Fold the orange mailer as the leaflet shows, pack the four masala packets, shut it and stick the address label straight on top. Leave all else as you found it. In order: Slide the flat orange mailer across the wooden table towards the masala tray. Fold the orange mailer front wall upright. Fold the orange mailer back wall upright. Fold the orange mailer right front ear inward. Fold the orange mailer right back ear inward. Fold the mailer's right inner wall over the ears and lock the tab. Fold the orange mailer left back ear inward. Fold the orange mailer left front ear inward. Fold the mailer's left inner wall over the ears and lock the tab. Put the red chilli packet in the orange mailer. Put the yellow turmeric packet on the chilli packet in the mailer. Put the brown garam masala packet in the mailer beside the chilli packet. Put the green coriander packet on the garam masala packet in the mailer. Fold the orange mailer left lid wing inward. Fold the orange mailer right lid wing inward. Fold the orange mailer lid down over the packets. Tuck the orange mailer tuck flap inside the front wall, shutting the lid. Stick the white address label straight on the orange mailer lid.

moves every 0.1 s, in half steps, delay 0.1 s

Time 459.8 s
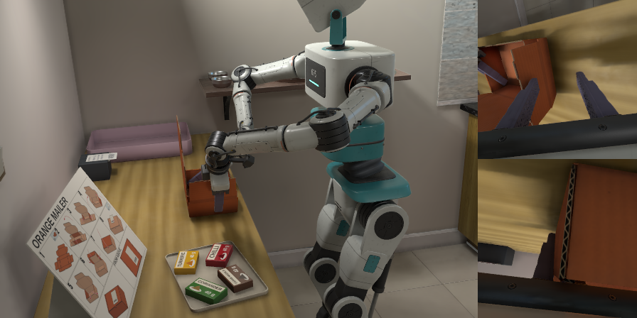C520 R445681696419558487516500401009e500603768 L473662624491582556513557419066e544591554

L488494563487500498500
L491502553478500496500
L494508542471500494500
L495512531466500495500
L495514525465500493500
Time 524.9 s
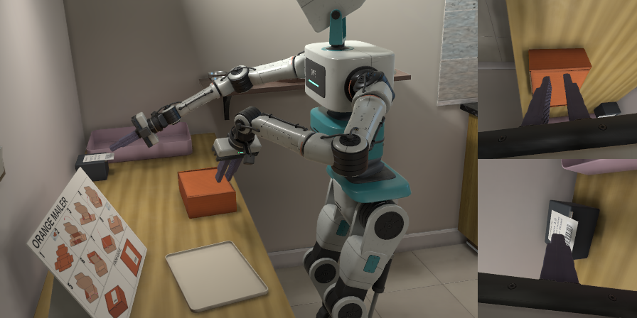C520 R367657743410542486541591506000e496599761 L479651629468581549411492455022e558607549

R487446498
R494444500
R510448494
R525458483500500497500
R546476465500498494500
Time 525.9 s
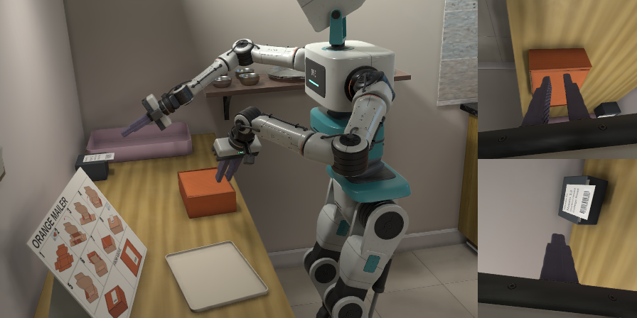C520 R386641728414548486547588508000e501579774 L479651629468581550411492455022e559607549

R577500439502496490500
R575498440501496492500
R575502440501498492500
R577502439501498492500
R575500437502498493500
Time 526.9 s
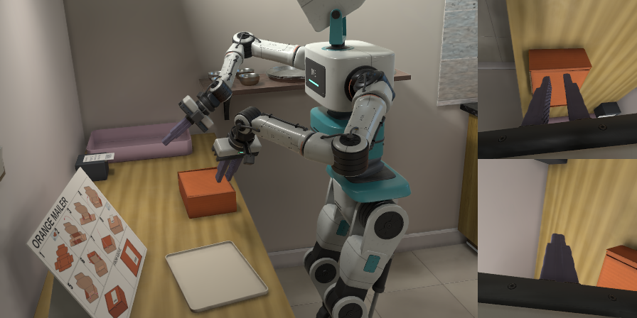C520 R431641693423562484560579513000e500571771 L479651629468581549411492455022e559607549

R577500439502498490500e483484456
R577500439503498492500e482482449
R577500439502498493500e483486443
R576500442501498492500
R576500442501498492500
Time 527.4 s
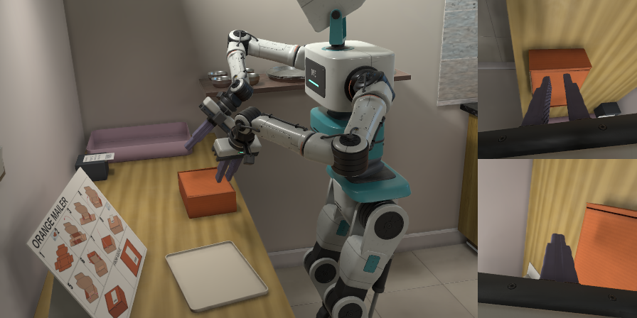C520 R450641677428567484565574515000e496568759 L479651629468581549411492455022e558607549

R572500446502498493500
R544500465500498494500
R514500488
hold
hold
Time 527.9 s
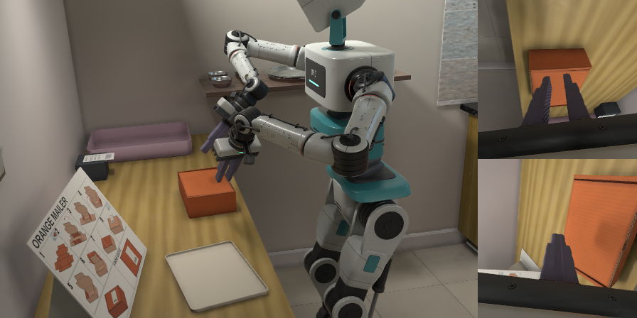C520 R462641668431570483569571516000e494567748 L479651629468581549411492455022e558607549

R470506529500502503528
R439512558499502508500e510508557
R428514570498502510500e515510569
R430514569498502510500e517516565
R431514567499502508500e518518561
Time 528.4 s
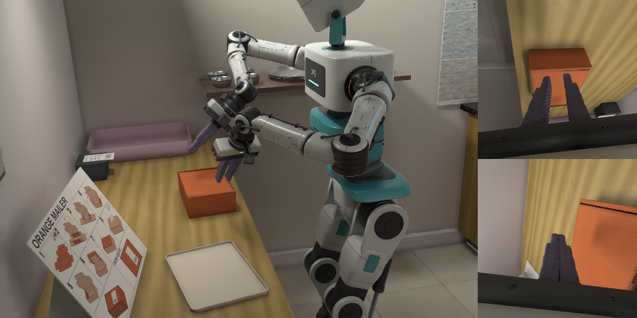C520 R450643680427566484565575514011e496569758 L479651629468581549411492455022e559607549

R431512567499502508500e520516557
R431514567498502510500e521516551
R431514567497502508500e522518550
R431514567498502507500
R431514567499502508500
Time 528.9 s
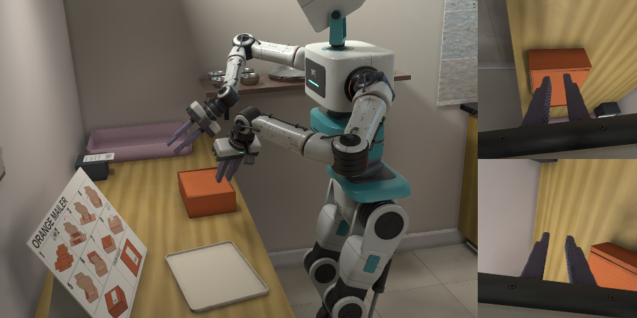C520 R428648701421560484559580512028e502575776 L479651629468581549411492455022e559607549

R433512566498502510500
R431512567498502510500
R431512567498502510500e511518519
R431514567499502508500e506514510
R431512567499502508500
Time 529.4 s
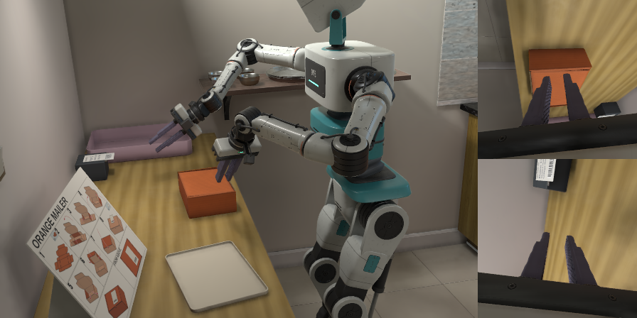C520 R411651718417553485552585510028e506579782 L479651629468581549411492455022e559607549

R431512567498502510500
R431512567498502510500
R433514566498502510500
R432512565498502510500
R432514562498504507500
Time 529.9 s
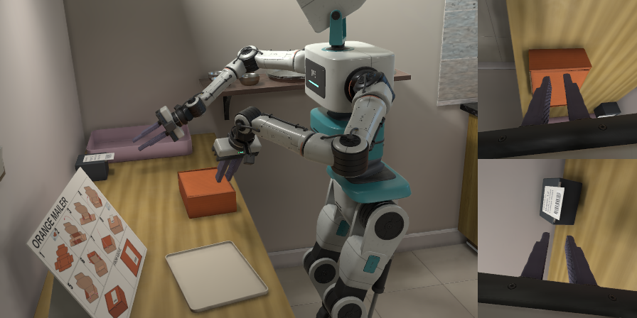C520 R390655738412545485544589508028e506589782 L479651629468581549411492455022e558607549

R427524545498502507500
R430530521
R457524505
hold
hold
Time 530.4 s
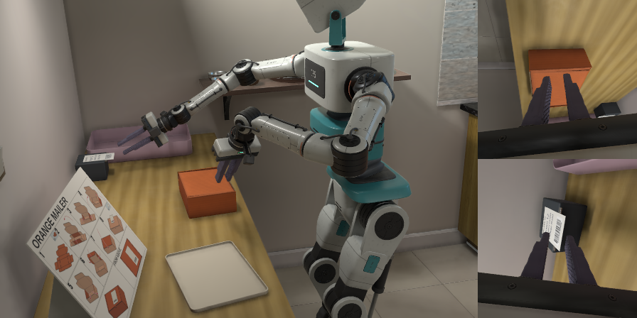C520 R376661745411542485542591507028e501598774 L479651629468581549411492455022e558607549

hold
R499500498
hold
R490506498
R473516497
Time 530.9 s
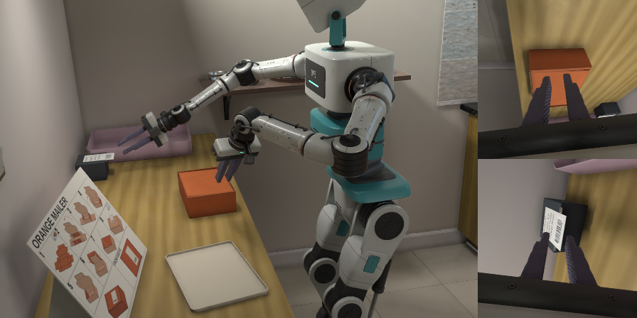C520 R376661745410542486542591506028e501599772 L479651629468581549411492455022e558607549

R465522496
R466518495
R470512497
R470506497
R479502497
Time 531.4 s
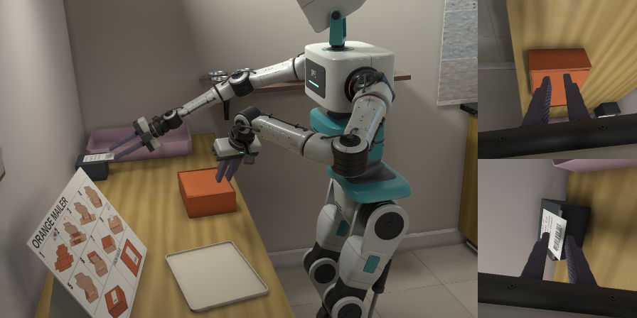C520 R367665744411542485542591506028e496607756 L479651629468581549411492455022e558607549

hold
hold
hold
R500500500500502500472
hold
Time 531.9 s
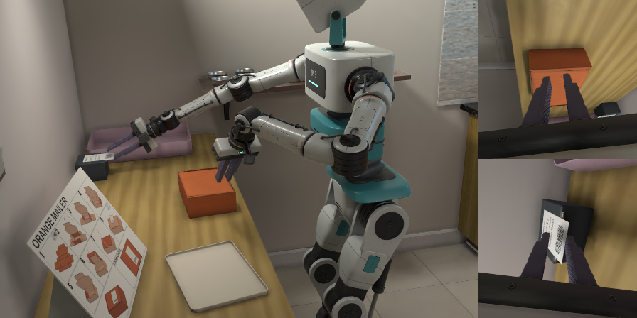C520 R366665743410542486542591506028e496608753 L479651629468581549411492455022e558607549

hold
hold
hold
hold
hold
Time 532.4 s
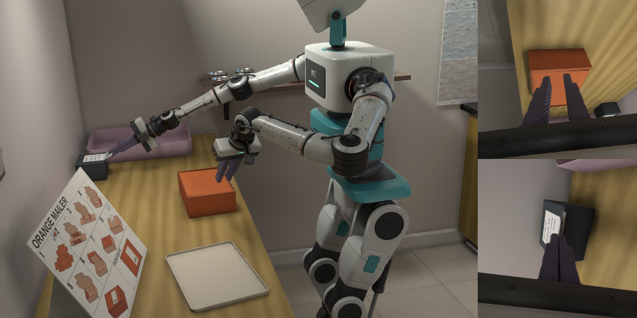C520 R365664743410542486541591506000e496608753 L479651629468581549411492455022e558607549

hold
R496482498
R492462499
R486448499
R485450497
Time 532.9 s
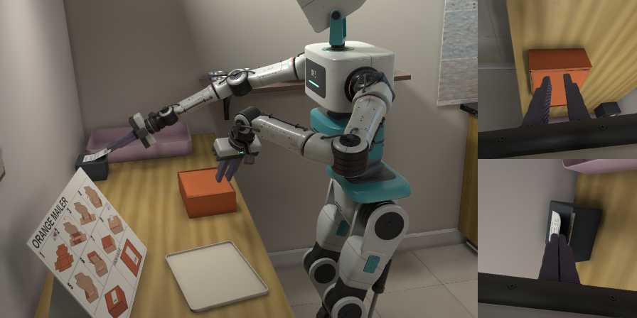C520 R364658743410542486542591506000e494602754 L479651629468581549411492455022e558607549

R489444496
R496440495
R511446491500498500500
R527458482500498497500
R549476465500498494500
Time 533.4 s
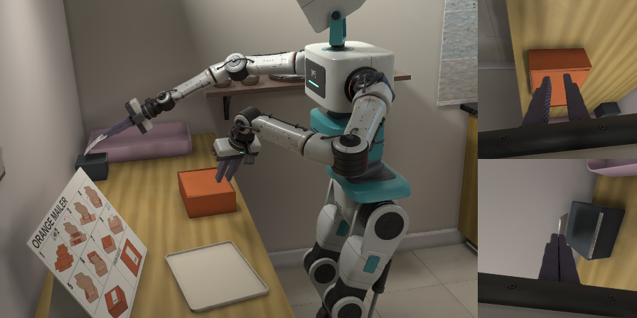C520 R365643740411543486542590506000e494585759 L479651629468581549411492455022e558607549

R569490451502498493500
R579500445503498492500
R581502440502498490500
R579502439502498490500e517466525
R578502437501498492500e516480528
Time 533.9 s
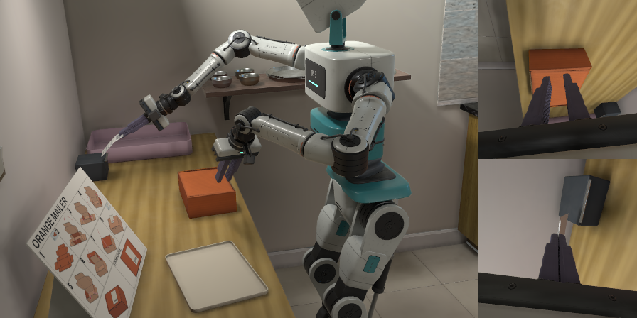C520 R386642726414549486548587508000e499568766 L479651629468581550411492455022e558607549

R579502439501496492500e515492529
R581500438502496490500e512506529
R578498437502498490500e509514526
R578500437501498492500e506518519
R578500437502496493500e502524514
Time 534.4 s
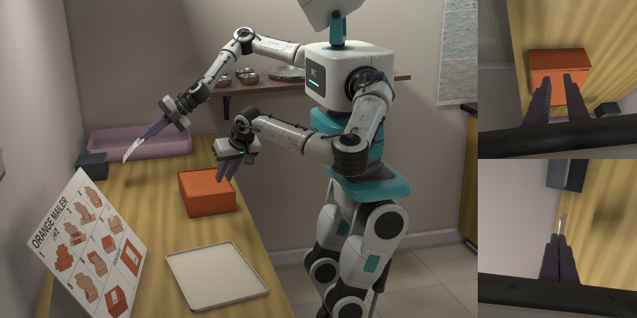C520 R406642711418556485555583510000e502568772 L479651629468581549411492455022e559607549

R578500440502496493500e497512500
R578500440501498492500e494496487
R578498437501498492500e490488477
R578500440501498492500e488484468
R578500440501498492500
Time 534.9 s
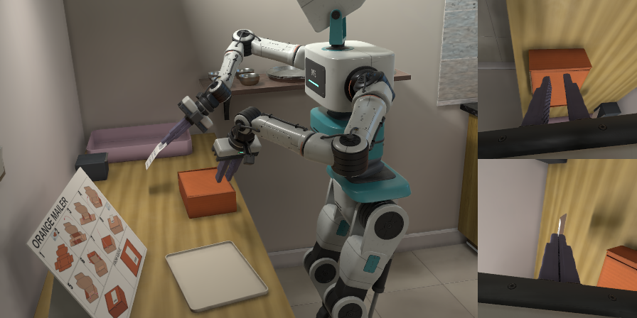C520 R430642692423562484561578513000e500568769 L479651629468581549411492455022e558607549

R578500440502498490500
R579500442503498492500
R578500440502498493500
R578500440501498492500
R578500440502498490500e487486440
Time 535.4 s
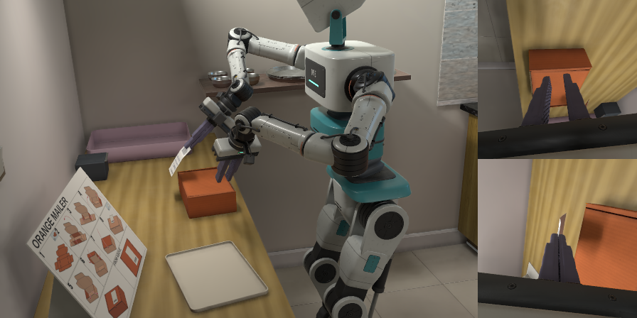C520 R452641676428568483566573515000e496566756 L479651629468581549411492455022e558607549

R573500444501498492500e492482436
R546500465500498494500e496492461
hold
hold
R498500501
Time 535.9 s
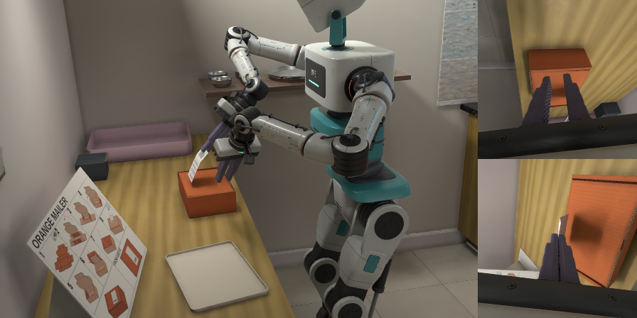C520 R462641668432571483569570517000e495564747 L479651629468581549411492455022e558607549

R500502500 L497502503502502499478
R503516500 L476506524507508499500
R506534500 L453512546516514500500
R511540504 L442516555520516501500
R517538504 L441514557518516503500e446526544
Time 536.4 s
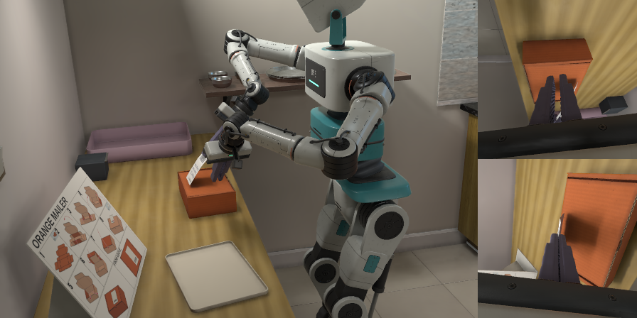C520 R464647669432571483569570517000e493567746 L470653637474576560407497463000e550612555

R522534504 L441512557518516503500e445524550
R524534506 L442514555518516503500e446526557
R522536507 L449518555515514503500
R521536506 L459518557511510501500
R518538503 L469518559506504500500
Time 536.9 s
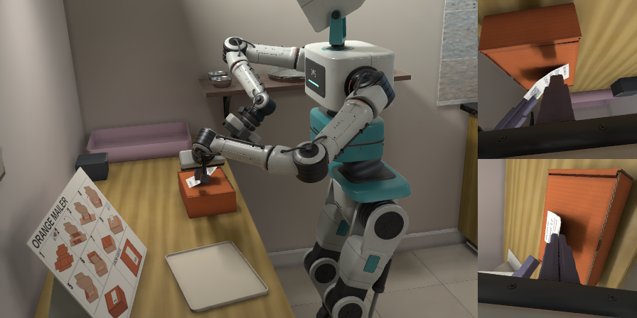C520 R470657670432571483569570517000e492574743 L456657653483565574403501477000e535618571

R513536502 L479520558
R507522502 L485522553
L487526543
L493528525
R500498500500500500514 L498528507
